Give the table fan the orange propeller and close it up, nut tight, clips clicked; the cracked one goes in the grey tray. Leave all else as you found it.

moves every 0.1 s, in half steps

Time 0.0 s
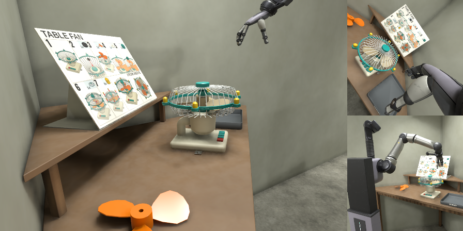C516 R577494472500600500401500514081t513490603i518589604m503590605r489590602e597429402

R500498498
B504497495
B514489484
B527479470
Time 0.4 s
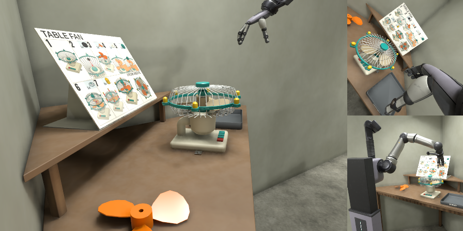C516 R579493476500600500401499516081t513490603i518589604m503590605r489590602e597429404

B537471459
B541468455
B537471459
B528479469
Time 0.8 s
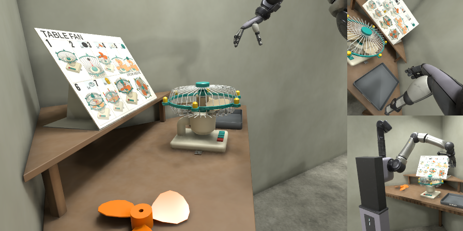C516 R581495500500600499404500528081t513490603i518589604m503590605r489590602e592429424

B514490484
hold
hold
hold
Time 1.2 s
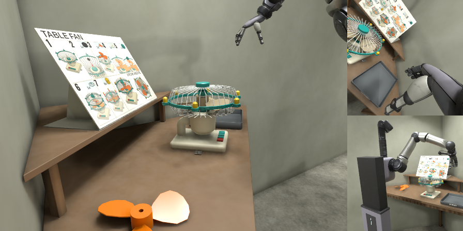C516 R583494500500600500405500530081t513490603i518589604m503590605r489590602e591429427

hold
hold
hold
hold
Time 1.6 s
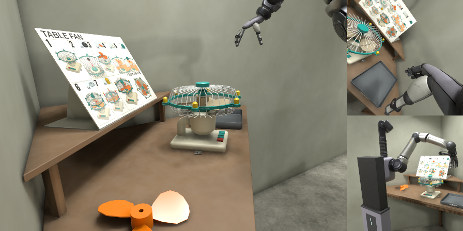C516 R583495501500600500405500530081t513490603i518589604m503590605r489590602e591429428

R487488484
R469482472
R440484450
R419492431
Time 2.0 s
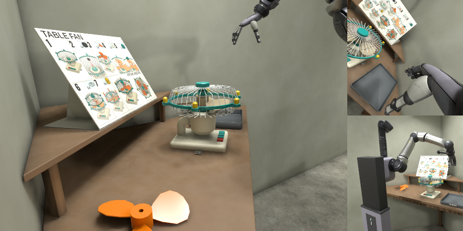C516 R577492496500600500405500530081t513490603i518589604m503590605r489590602e589428424

R402504418
R400512414
R400518414
R400522416e459510419
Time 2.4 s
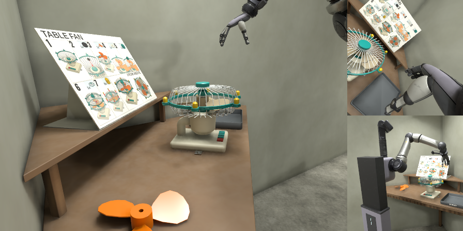C516 R560495482500600500405500530081t513490603i518589604m503590605r489590602e580428409

R400524416e464514421
R400526414e470514424
R402528414e486506433
R402532416e506494446
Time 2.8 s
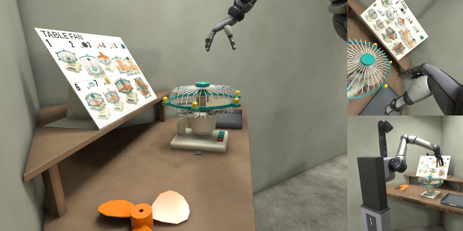C516 R543499468500600500405500530081t513490603i518589604m503590605r489590602e575430396

R402532416e521486462
R402532416e524484474
R404534417e523486488
R407536421e516488500
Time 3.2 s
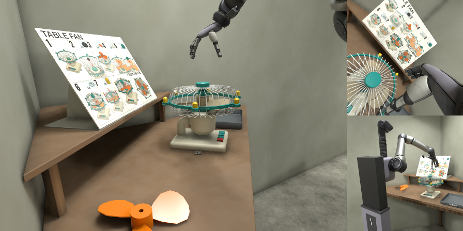C516 R527506454501600500405501530081t513490603i518589604m503590605r489590602e578428391

R423534435e512492510
R442528450e506496515
R467518471e504498512
hold
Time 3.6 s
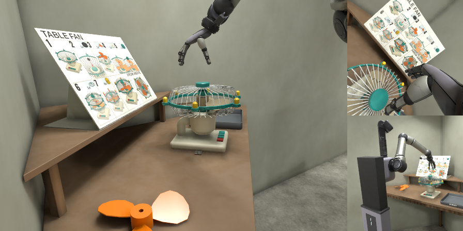C516 R517510446500600500405500530081t513490603i518589604m503590605r489590602e579427392

hold
hold
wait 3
R501496496
hold
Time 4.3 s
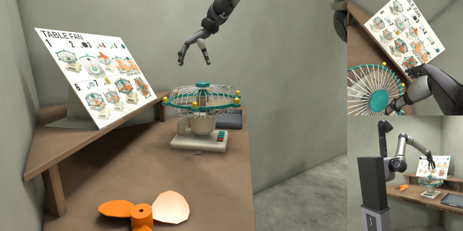C516 R517510446500600500405500530081t513490603i518589604m503590605r489590602e579427393

hold
hold
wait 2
Re490508487
hold
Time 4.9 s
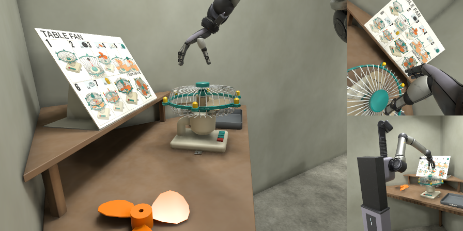C516 R517510446500600500405500530081t513490603i518589604m503590605r489590602e579427392

hold
hold
hold
hold
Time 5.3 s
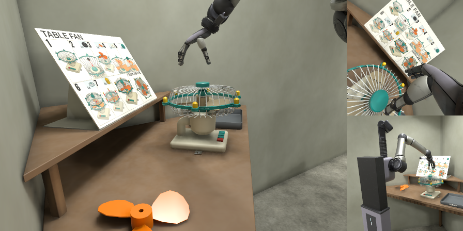C516 R517510446500600500405500530081t513490603i518589604m503590605r489590602e578428391

Re511490517
Re526480537
Re536476551
Re541478556
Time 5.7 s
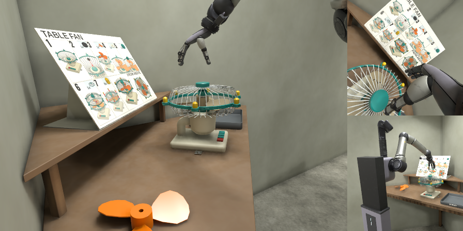C516 R517510446500600500405500530081t513490603i518589604m503590605r489590602e581426395

hold
Re518492526
hold
hold
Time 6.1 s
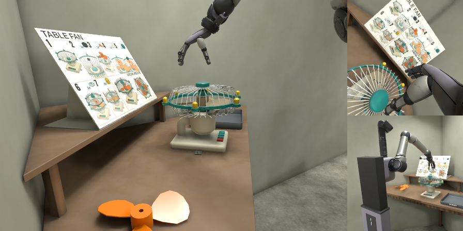C516 R517510446500600500404500530081t513490603i518589604m503590605r489590602e585424401

hold
hold
Re490504487
Re477510469
Re464518451
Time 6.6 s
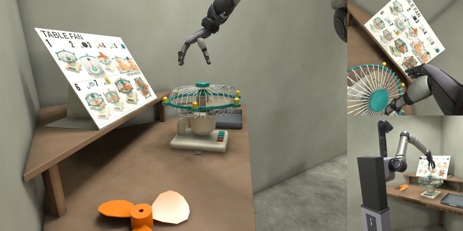C516 R517510446500600500405500530081t513490603i518589604m503590605r489590602e584424399

Re459526444
Re464526451
hold
hold
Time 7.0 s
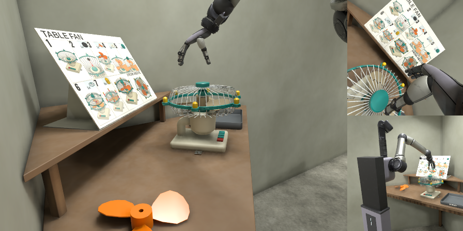C516 R517510446500600500405500530081t513490603i518589604m503590605r489590602e578428391

hold
hold
R498500498
R491502497503496504500
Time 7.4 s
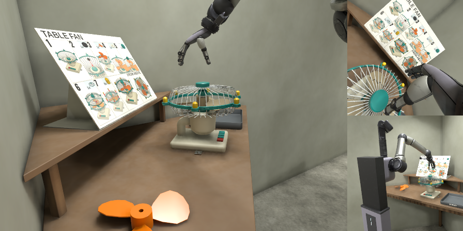C516 R517510446500600500405500530081t513490603i518589604m503590605r489590602e578428391

R479506495505494507500
R465510493510490513500e508492537
R452514489513488516500e513490557
R443512484515486518500e520488576
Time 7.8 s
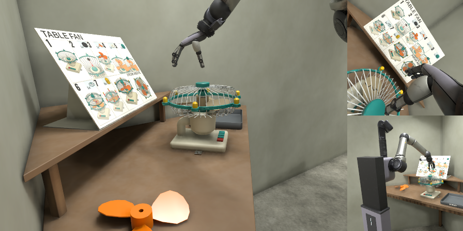C516 R510512445492600505403491524081t513490603i518589604m503590605r489590602e579427396

R440508479517488516500e525492587
R443502472516490510500e531496596
R452494463513492504500e536500604
R464484453506490497500e542508605
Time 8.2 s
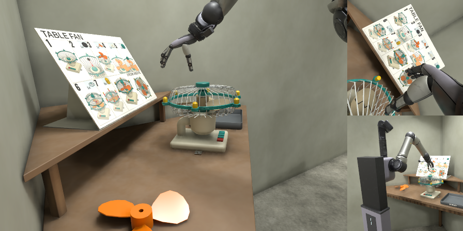C516 R501513441486598513403484517081t513490603i518589604m503590605r489590602e583426411

R481472444500486490500e546514600
R496462436496480484500e547518596
R508452432491474481500e548522588
R516446433487470482500e544526578
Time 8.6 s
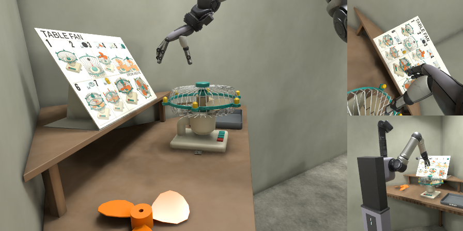C516 R500507430494599509400493506081t513490603i518589604m503590605r489590602e591429427

R521444440485468484500e541526567
R523450450486470488500e532524554
R519460465489476494500e524518537
R511476478493484497500
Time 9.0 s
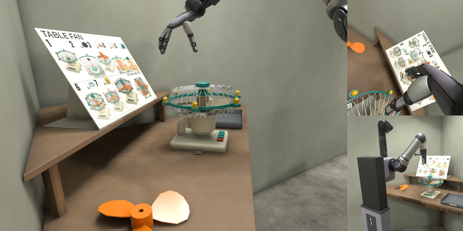C516 R504499423499600501400500490081t513490603i518589604m503590605r489590602e597433437

hold
R501496494
hold
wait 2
R502498498e502506500
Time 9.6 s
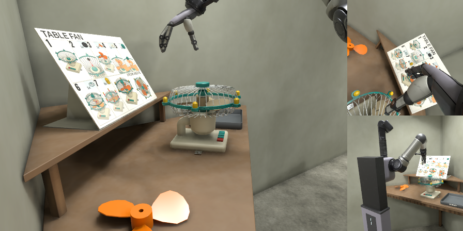C516 R504498422500600500401500488081t513490603i518589604m503590605r489590602e598433438

Re504514499
Re506524499
Re508532499
R500496498e508538499
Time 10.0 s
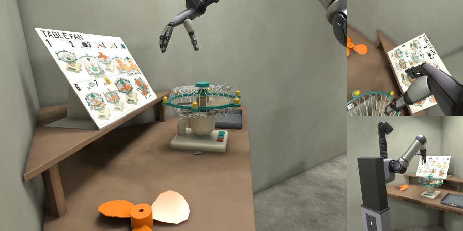C516 R504498422500600500401500488081t513490603i518589604m503590605r489590602e599437438

Re508542499
Re508544497
Re506544497
Re505542495
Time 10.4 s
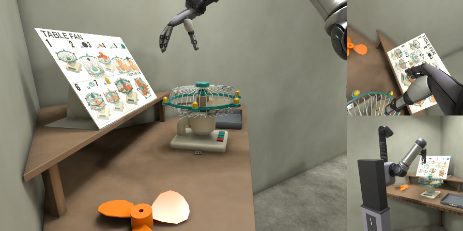C516 R504498422500600500401500488081t513490603i518589604m503590605r489590602e600444438

R499500496e503538495
Re501532496
hold
Re502514498
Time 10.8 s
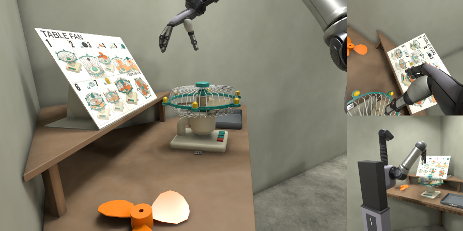C516 R504498422500600500401500488081t513490603i518589604m503590605r489590602e601450437

hold
hold
hold
hold
Re498508512
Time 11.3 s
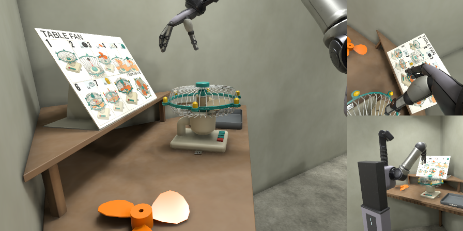C516 R504498422500600500401500488081t513490603i518589604m503590605r489590602e601450437

Re496524529
Re492538544
Re489548548
Re487552548
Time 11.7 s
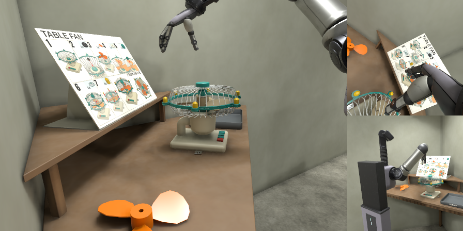C516 R504498422500600500401500488081t513490603i518589604m503590605r489590602e600455443

Re485556545
Re484554539
hold
hold
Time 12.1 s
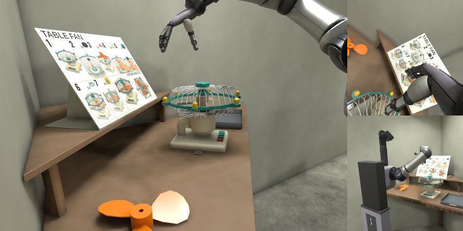C516 R504498422500600500401500488081t513490603i518589604m503590605r489590602e597464449

hold
hold
hold
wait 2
Rr500497501
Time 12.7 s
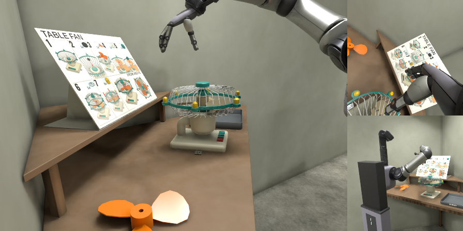C516 R504498422500600500401500488081t513490603i518589604m503590605r489590602e597464450

Ri501500500m501500500r500480500
Ri502500500r501451484
Rm502500500r502450462
Rr502468457
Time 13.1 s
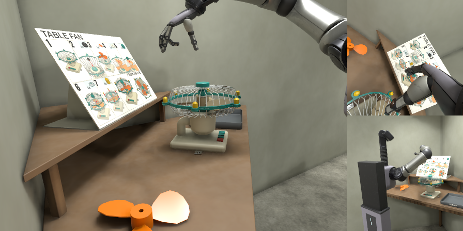C516 R504498422500600500401500488081t513490603i520589604m505590605r491537576e597464450

Rr501491473
Rr501499490
Rr500500495
R505504493500502500500t500505501i500491501m500494500
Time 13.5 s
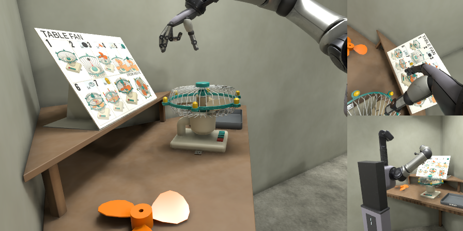C516 R504498422500600500401500488081t513490603i520588604m505589605r492533557e597464450

R517522479500510500500t500512501i500485501m500488500
R529544465500522500500t500512501i500487500m500488500e519496503
R541570453500532500500t500512500i500489500m500488500e520492501
R543590451500538500500t500512500i500488500m500488500e512488496
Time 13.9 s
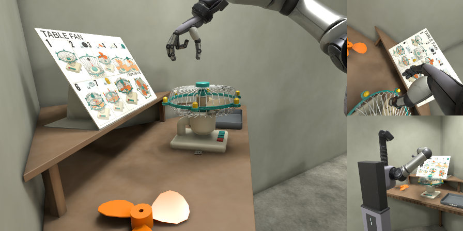C516 R509506417500600500400500501056t513504605i520571605m505574605r491533556e599464450

R540604456500540500500t500512500i500488500m500488500e500484488
R529608465500540500500t500512500i500489500m500488500e483486482
R519596477500534500500t500511500i500495500
R510578486498528500500t500503500i500497500m500495500
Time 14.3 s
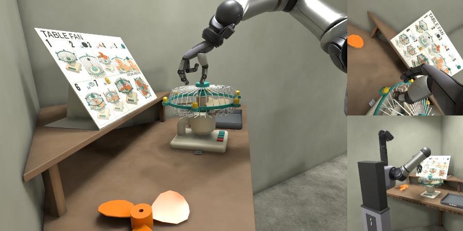C516 R514524411500600500403500523030t513518605i520560605m505561605r491533556e598461447

R505558493498518500500t500503500m500496500
R501542496500510500500t500505499i500496499m500496499r500501499
Rt500501500i500499500m500499500
R500510498t500501500
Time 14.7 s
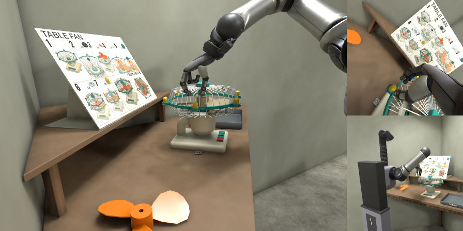C516 R514531411500600500404500529024t513521604i520557605m505558605r491534555e595461446

hold
hold
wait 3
R502512498
R502524498
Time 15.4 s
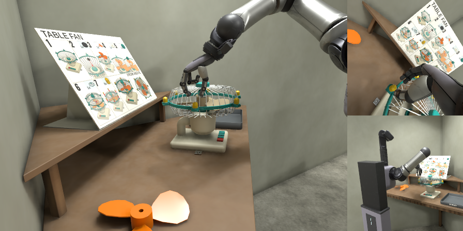C516 R514531411500600500404500529025t513520604i520558605m505558605r491534555e595461446

R502534498
R500536498
R500532498
R500526498
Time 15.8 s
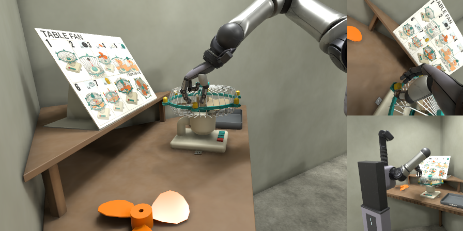C516 R514537411500600500404500529025t513520604i520558605m505558605r491534555e592463446

hold
hold
R502500498
hold
hold
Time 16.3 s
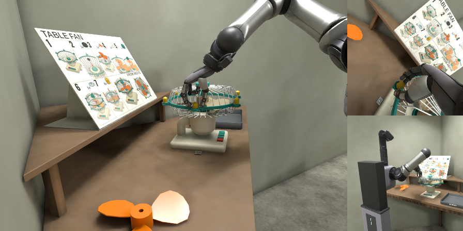C516 R514539411500600500404500529025t513520604i520558605m505558605r491534555e592463446

hold
Rt500508500i500495500m500495500
Rt500510500
R498498498t500505500i500495500m500495500
Rt500504500i500495500m500495500
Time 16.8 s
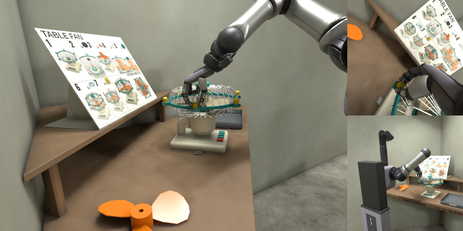C516 R514539411500600500404500529014t513527605i520554605m505554605r491534555e592463446

Rt500499500i500495500m500495500
R500500498t500505498i500499499m500499499
Rt501513495i499497498m500497497r500500498
Rt502521492i499494497m499494496
R500498498500502500500i499492498m499493497r500500498
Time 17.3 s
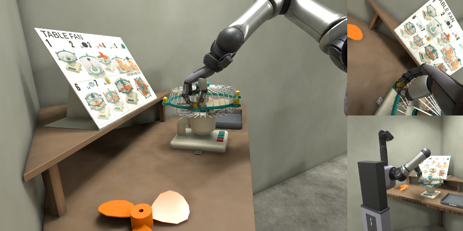C516 R514539411500600500404500529009t513529604i520550605m505551604r491534554e591463446

Ri499492497r500500498
Rr500500498
R498498500500500500500m500493497r500500498
Rr500500498
hold
Rr500501498
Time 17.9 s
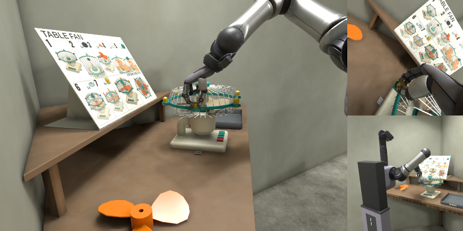C516 R514539411500600500404500529008t513530604i520549604m505550604r491534550e591463446

hold
R500496500
R500484500t500517493r500501498
R498472498
R489462496500504500500e503492495
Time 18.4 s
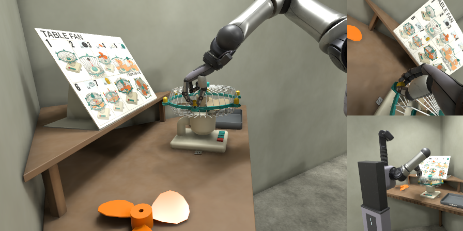C516 R514537411500600500404500529008t513530604i520550604m505551605r491536547e592463446

R480468487500508500500
R453502473500516500500t501513495i499495498m500493497
R427536459500522500500t500510497i499496499m500494498
R409566449502526500500
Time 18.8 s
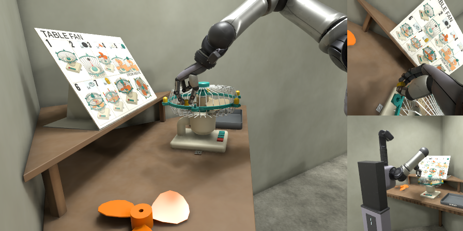C516 R506538407500600500408501538008t512530604i520550605m505552605r491536547e585461441

R400580444500528500500t501511496i499495498m500494497
R402588444500530502500t501514495i499494498m500493497e380558413
R402590444500530502500t501516494i499493497m500492496e389574412
R405594446500530502500m500491496e399588410
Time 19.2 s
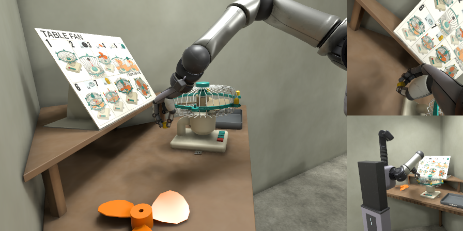C516 R489552398501600500416501554008t512530604i520550604m505552605r491536547e565469426

R407596447500530502500t502517494i498492498e411600406
R411602449500530502500e422614403
R418604452500528502500e437626402
R437602461500526502500
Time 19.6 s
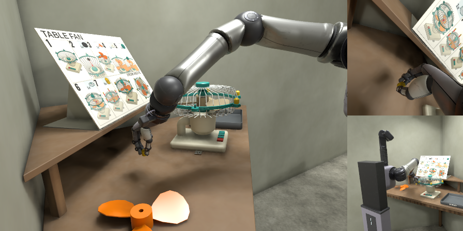C516 R474570390501600500426501567008t512531604i519550605m505551605r491536547e551488410

R460592474500522502500
R482574487
R493554495
R498530500t501514495i499493497m500492497
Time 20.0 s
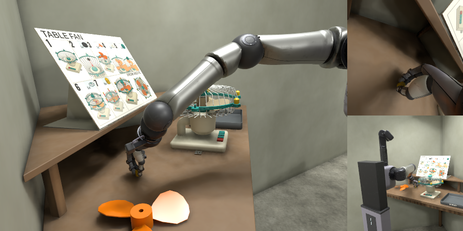C516 R470582387501600499432501573008t512531604i519550605m505551605r491536547e547503400

R500514500t501511496i499495497m500493497
Ri499495498
hold
Rm500494498
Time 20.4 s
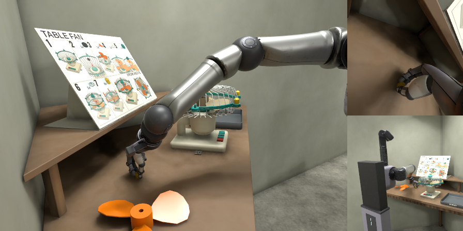C516 R470583387500600500432501573008t512530604i519550605m505551605r491536547e547504400

hold
Rt500506498i500497499m500497499
Rt500499500i500500499m500499500
Rt500499500i500502500m500501500
Rt500498500i500503500m500503500
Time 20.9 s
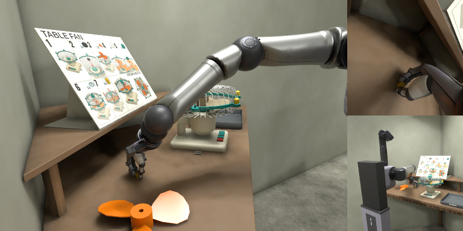C516 R470583387500600500432501573012t512528604i519551604m505552605r491536547e547504400

Rt500497500i500504501m500504500
Rt500493500i500506501m500506500r500499502
Ri500504500m500504500r500499504
R502496500t501496500i500503500m500502500r500499504
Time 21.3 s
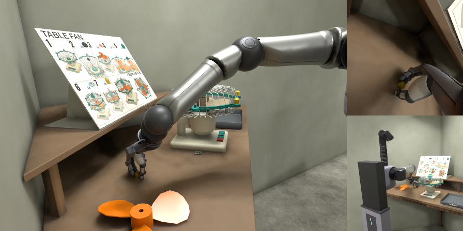C516 R470583387500600500432501573023t512522604i519557605m505558605r491535550e547504400

Rr500499505
Rr500499504
Rt500499500r500499503
Rr500500502
R502482500500498500500
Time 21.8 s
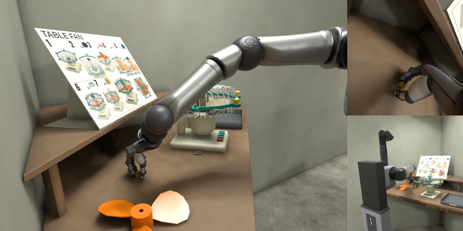C516 R470583387500600500432501573025t513521604i520558605m505558605r491534555e547504400

R502454500500492500500
R506424501500482500500e510434537
R515400504500468500500e519410556
R526390508500460500500e529400568
